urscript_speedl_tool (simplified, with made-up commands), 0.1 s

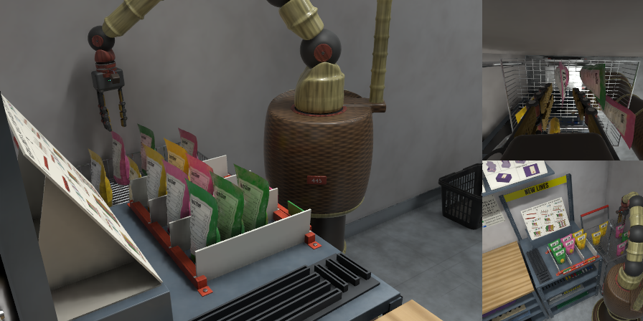R -443 487 1463, 2 100 0, 82 -1 58, 42. Base. Camera 600, -1 40 92, 100 3 0

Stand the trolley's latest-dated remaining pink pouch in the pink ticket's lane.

speedl(in_tool([0.000, 0.000, 0.000, 0.00, 0.00, 0.00]), a=5)
rq_move(166)
set_base([0.000, 0.000, 0.00])
